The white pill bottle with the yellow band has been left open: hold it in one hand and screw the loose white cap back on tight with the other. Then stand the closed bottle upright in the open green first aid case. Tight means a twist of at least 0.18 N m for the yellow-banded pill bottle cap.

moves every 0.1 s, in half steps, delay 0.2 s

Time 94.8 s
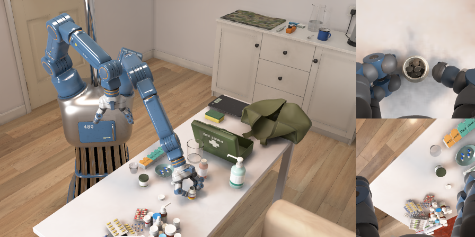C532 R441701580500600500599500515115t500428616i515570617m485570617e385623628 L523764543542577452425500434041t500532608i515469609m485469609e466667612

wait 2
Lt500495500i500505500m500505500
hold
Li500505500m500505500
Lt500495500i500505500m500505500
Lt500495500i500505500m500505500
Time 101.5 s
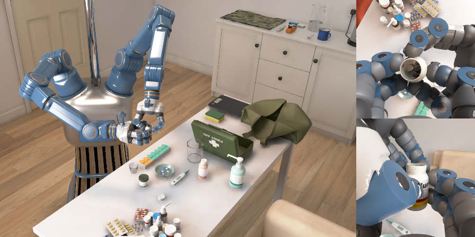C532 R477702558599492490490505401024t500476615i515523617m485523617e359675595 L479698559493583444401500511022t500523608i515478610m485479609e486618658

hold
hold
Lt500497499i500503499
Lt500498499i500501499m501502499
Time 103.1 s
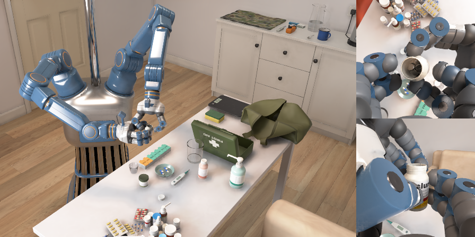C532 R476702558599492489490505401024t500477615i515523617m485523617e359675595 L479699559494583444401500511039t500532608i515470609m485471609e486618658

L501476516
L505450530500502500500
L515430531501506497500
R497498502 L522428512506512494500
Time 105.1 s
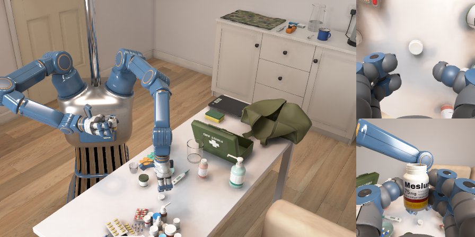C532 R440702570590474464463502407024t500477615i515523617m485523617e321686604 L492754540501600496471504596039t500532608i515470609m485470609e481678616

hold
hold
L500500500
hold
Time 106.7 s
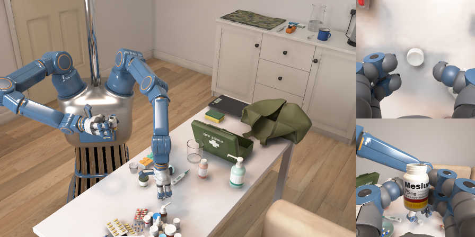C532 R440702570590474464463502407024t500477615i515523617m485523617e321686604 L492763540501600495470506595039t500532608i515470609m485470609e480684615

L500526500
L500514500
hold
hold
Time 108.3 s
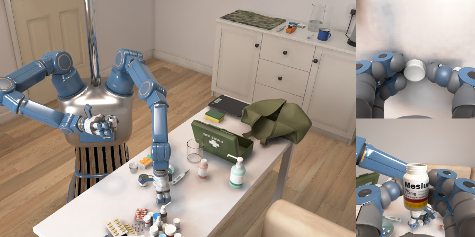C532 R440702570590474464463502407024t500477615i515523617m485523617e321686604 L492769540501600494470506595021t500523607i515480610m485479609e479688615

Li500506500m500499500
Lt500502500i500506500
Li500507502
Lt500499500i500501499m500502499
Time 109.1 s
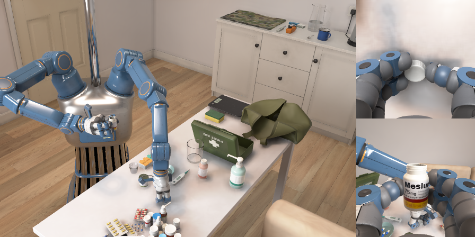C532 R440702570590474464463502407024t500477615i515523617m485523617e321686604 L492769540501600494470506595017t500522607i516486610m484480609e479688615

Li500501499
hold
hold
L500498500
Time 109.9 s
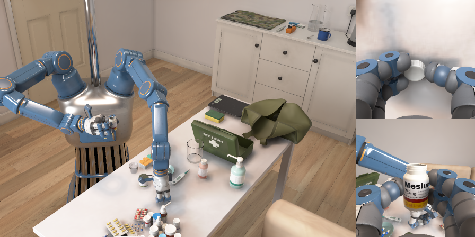C532 R440702570590474464463502407024t500477615i515523617m485523617e321686604 L492767540501600494470506595017t500522608i516486609m484480610e480687615

L488450507
L486428508500494500500t500498498i499500500m501503498
L483410511500486500500
L481394512500470500500
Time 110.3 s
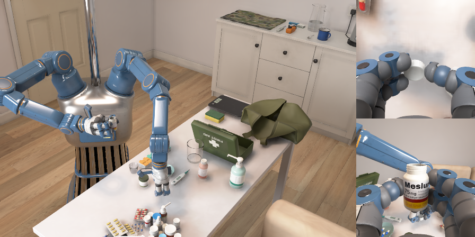C532 R440702570590474464463502407024t500477615i515523617m485523617e321686604 L490756541502600494469506595017t500522608i516486609m484480610e483676617

L481386512500454500500
L483382511500442500500
L483380511501434502500e484434519
L483380511499430503500e483440518
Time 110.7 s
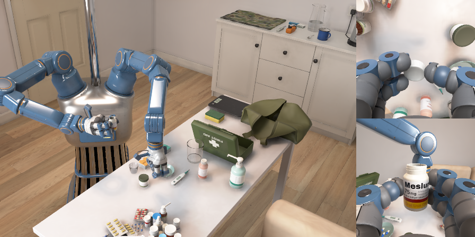C532 R440702570590474464463502407024t500477615i515523617m485523617e321686604 L486732543504600494441507580016t500522607i515485609m484480609e482657621

L486382511498428501500e476444515
L483382511500426500500e470452512
L480386513500426500500e468460508
L471390518500426500500e467458511
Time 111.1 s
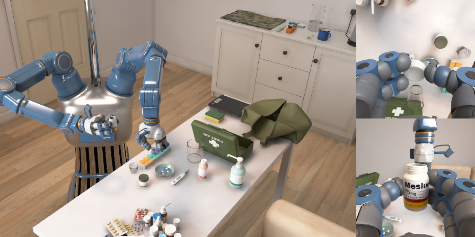C532 R440702570590474464463502407024t500477615i515523617m485523617e321686604 L482706545506600496408507538016t500522607i515485609m484480609e477645624

L456398527500426500500e466456517
L434416538499428498500e467446527
L417438549499430498500
L407462558500432500500
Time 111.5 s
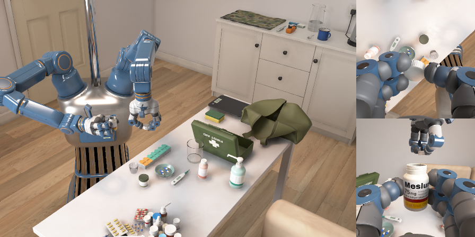C532 R440702570590474464463502407024t500477615i515523617m485523617e321686604 L472684551507600499402507484016t500522607i515485609m484480609e470634629

L401482561500438500500
L407494558502448499500
L417500552500460500500
L434502541500476500500
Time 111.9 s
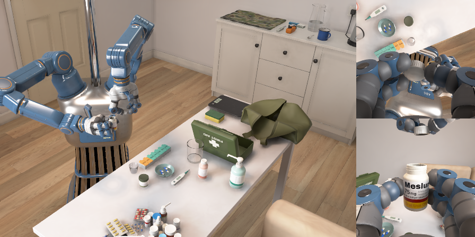C532 R440702570590474464463502407024t500477615i515523617m485523617e321686604 L452679563508600502419508442016t500522607i515485609m484480609e464622638

L451500531
L473500517
L490500506
L498500501501500502500
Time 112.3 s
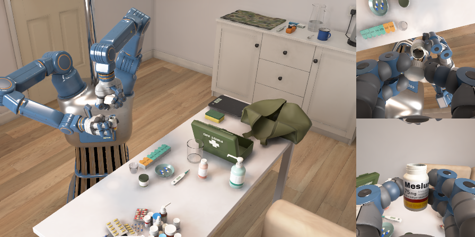C532 R440702570590474464463502407024t500477615i515523617m485523617e321686604 L441679570508600503426508434016t500522607i515485609m484480609e461618641

hold
hold
hold
hold
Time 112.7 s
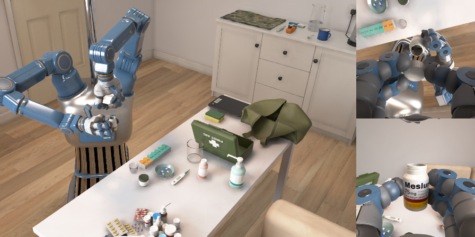C532 R440702570590474464463502407024t500477615i515523617m485523617e321686604 L440679570507600503425508434016t500522607i515485609m484480609e461619641

hold
L503520498504484502500
L507538493507468503500
L509542492508466505500
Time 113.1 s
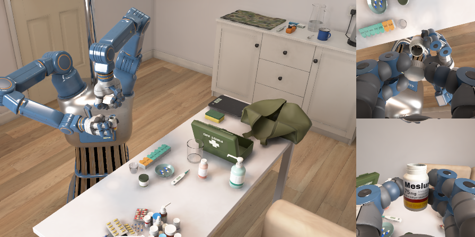C532 R440702570590474464463502407024t500477615i515523617m485523617e321686604 L441681570506600505428508431016t500522607i515485609m484480609e461619640

L507536496505472504500
L503528498502482503500
L501522502
L500516500
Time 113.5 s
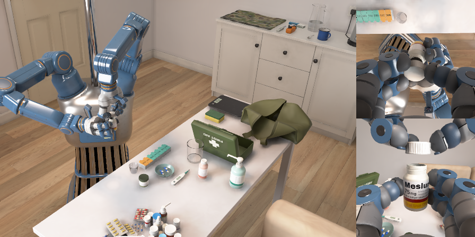C532 R440702570590474464463502407024t500477615i515523617m485523617e321686604 L442689568502600510444509418016t500522607i515485609m484480609e461622637

L500510500497502499500
L499508503494500499500
L499508503493500497500t500498500i500501500m502503499
L499508503493500497500
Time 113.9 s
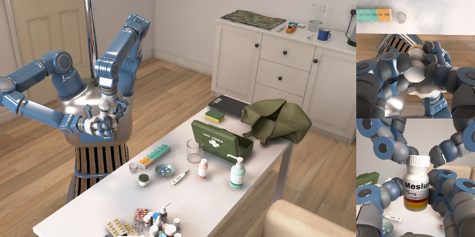C532 R440702570590474464463502407024t500477615i515523617m484523617e321686604 L442691568502600508444508417016t500522607i515485609m484480609e461622637

L500506500493500497500
Lt500499500
L501502502497500499500
hold
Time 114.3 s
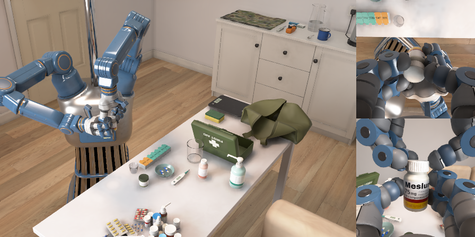C532 R440702570590474464463502407023t500477615i514523617m484523617e321686604 L442693568504600504445506417016t500521607i516485610m484479610e461621638

hold
L500502500
hold
hold
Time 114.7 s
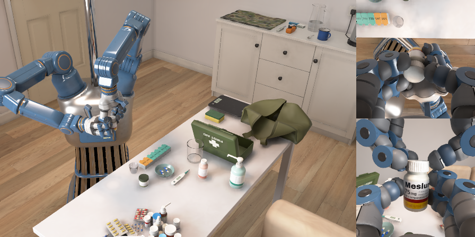C532 R440702570590474464463502407023t500477615i514523617m484523617e321686604 L442693568504600503445505417016t500521607i516485610m484479610e461621639

L498502501500524500500e510504496
L498502501502552499500
L498502501502578499500
L496500500501596497500
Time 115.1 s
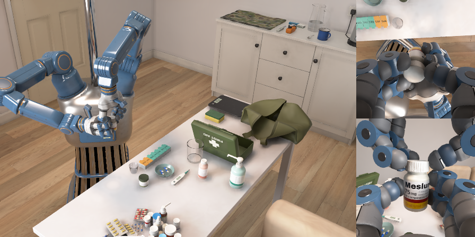C532 R440702570590474464463502407023t500477615i514523617m484523617e321686604 L442692568505600503430505428016t500521607i516485610m483480610e463621639

L495500503499604498500
L495500503502606499500
L497498502502606499500e523506502
L497500502501604497500
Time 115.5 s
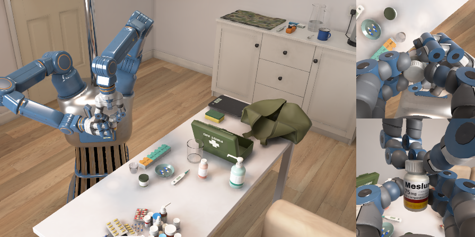C532 R440702570590474464463502407023t500477615i515523617m484523617e321686604 L441692568507600499400506495016t500521607i516485610m483480610e465621639

L498500504499604498500
L499498506500604500500
L499498506502604499500
L500498504501604497500e527510502
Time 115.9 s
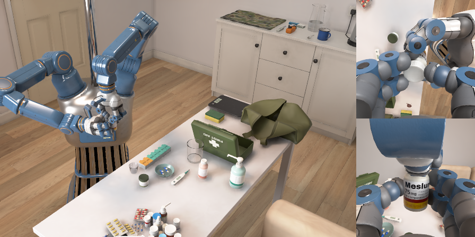C532 R440702570590474464463502407023t500477615i515523617m484523617e321686604 L440692569505600494426507567016t500521607i516485610m484480610e470622641

L500500504502604499500
L501500506502604499500
L503498505500604500500
L502498503500604500500
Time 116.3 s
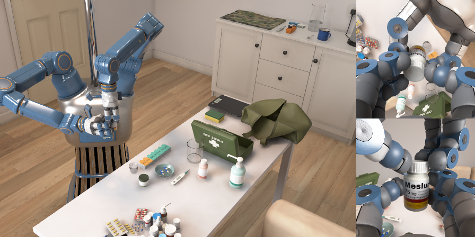C532 R440702570590474464463502407023t500477615i515523617m484523617e321686604 L441692570501600493494507600016t500521607i516485610m484480610e476624641

L502500503501606497500t500498499i499501499m503503498e526520493
L504500502501606497500
L506500501502604499500
L504500502502604499500
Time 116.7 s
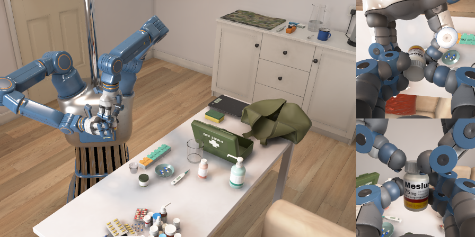C532 R440702570590474464463502407023t500477615i515523617m485523617e321686604 L441692570497600494567507574016t500522607i516485610m484480610e481628640

L503498501499604498500
L504500500499604498500e517530485
L504498500502604499500
L503498498502604499500
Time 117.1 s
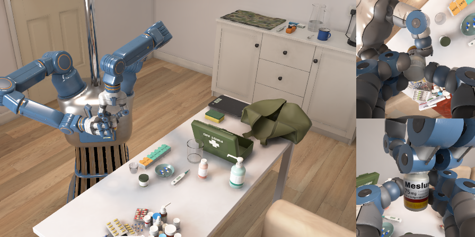C532 R440702570590474464463502407023t500477615i515523617m485523617e321686604 L442692570495600498600506505016t500521607i516485610m484479610e485633638

L503498498501604497500
L502500499501606497500
L501500497501606497500e503528479
L500500496500600500500
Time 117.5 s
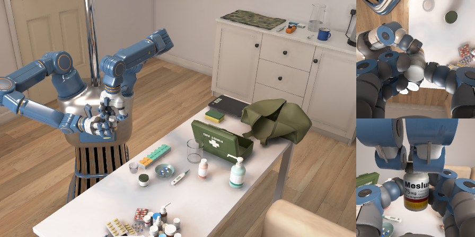C532 R440702570590474464463502407023t500477615i515523617m485523617e321686604 L443692570496600503574505433016t500521607i516485610m484479610e486639634

L501498497500580500500
L500498500499556498500
L500498500499530498500
hold
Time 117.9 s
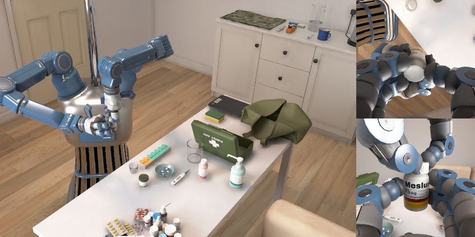C532 R440702570590474464463502407023t500477615i515523617m485523617e321686604 L443692569499600504523504403016t500521607i516485610m484479610e486643631

Lt500499499
hold
hold
Lt500499500m501502499
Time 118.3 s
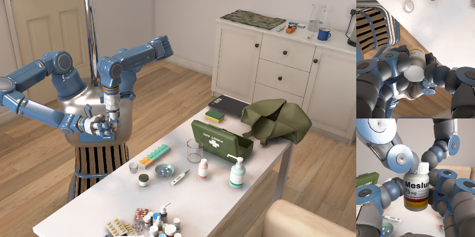C532 R440702570590474464463502407023t500477615i515523617m485523617e321686604 L443692569500600504519504402017t500522607i516485610m484479610e486643631

Lt500499500i499500500m500501500
L498496501t500501500i500499500m500499500
Lt500502500i500498500m500498500
Lt500503500i500497500m501497500
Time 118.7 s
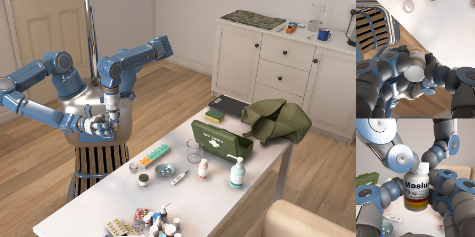C532 R440702570590474464463502407023t500477615i515523617m484523617e321686604 L443692569500600504519504402017t500522608i515485610m483479610e486643631

Lt500503500i500496500m500496500
Lt500505500i500490500m501495500
Lt500503500m501497499
L501500502
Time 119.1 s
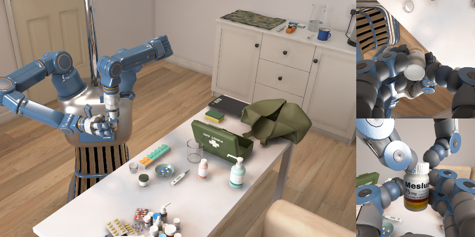C532 R440702570590474464463502407023t500477615i515523617m484523617e321686604 L443692569500600504519504402024t500525608i516481609m484476610e486643631

hold
hold
hold
L500498500500486500500
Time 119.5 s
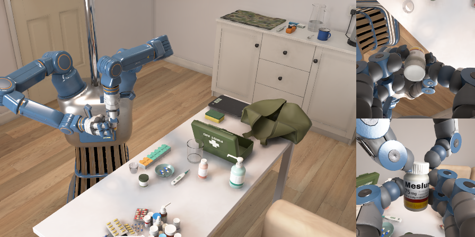C532 R440702570590474464463502407023t500477615i515523617m484523617e321686604 L443692569500600504519504402030t500527608i516475609m484474609e486643631

L498498501501456502500
L498498501501432502500e501494506
L498500501500424500500
L498502501498422501500
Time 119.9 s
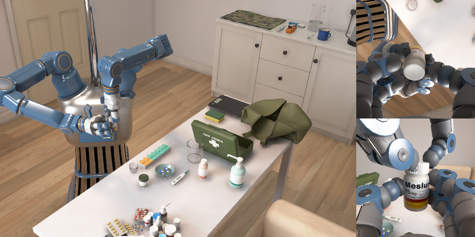C532 R440702570590474464463502407023t500477615i515523617m484523617e321686604 L443692569498600504546505412030t500527608i516474610m484474609e486641631

L498502501498422501500
L501502502500424500500
L501504502500428500500
L498504501499444503500e503492508
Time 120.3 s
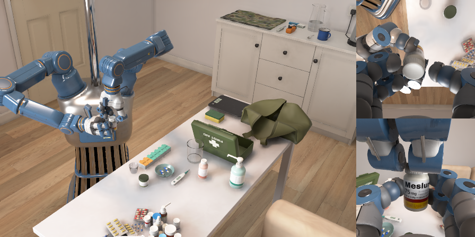C532 R440702570590474464463502407023t500477615i515523617m484523617e321686604 L442692569496600502587505452030t500527608i516474610m484474609e485638634

L498502501498472501500
L501500502500492500500
hold
hold
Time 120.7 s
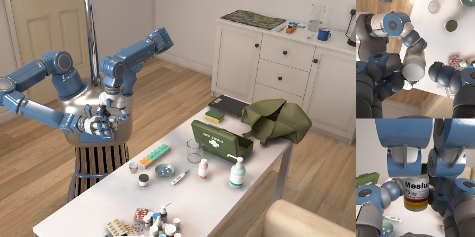C532 R440702570590474464463502407023t500477615i515523617m484523617e321686604 L442693569495600500597505476030t500527608i516474610m484474609e485636635

hold
hold
hold
hold
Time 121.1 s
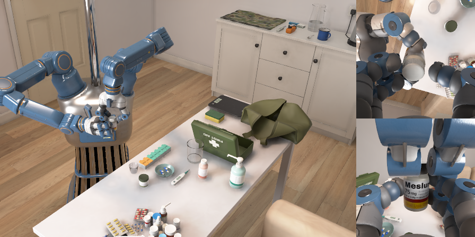C532 R440702570590474464463502407023t500477615i515523617m484523617e321686604 L442693569495600500597505476030t500527608i516474610m484474609e485636635

hold
L498500504497500499500t500498500i500503500m500502500
L496500505496500498500t500495500i500505500m500504500
hold
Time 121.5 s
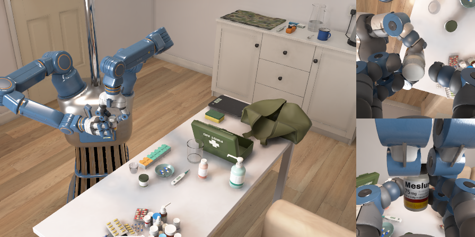C532 R440702570590474464463502407023t500477615i515523617m484523617e321686604 L442693569495600500597505476030t500527608i516475610m484474609e485636635

Lt500495500i500505499m500505500
Lt500501500i500505499m500505500
Lt500501500i500505500m500505500
Li500505500m500505500
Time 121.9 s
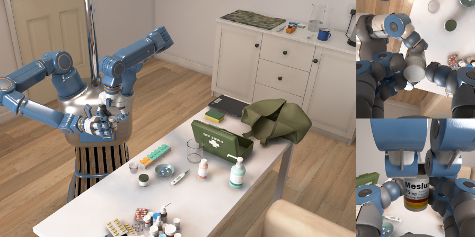C532 R440702570590474464463502407023t500477615i515523617m484523617e321686604 L442693570496600499597504476021t500523608i516480609m484479609e485636636

Li500505500m501500500
Li500505500m500499500
Li500504501
Lt500496498i500502498m500504498
